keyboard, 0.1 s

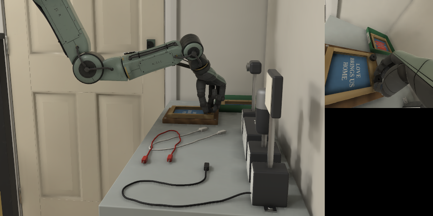R 167 322 1446, 0 100 0, 70 0 71, 18, tips 16 38 148, 31 73 149, 8 76 150, -13 49 73. Base. Camera 373, 0 22 98, 100 1 0

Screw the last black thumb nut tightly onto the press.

> e5 x15 ring 0 1 -1
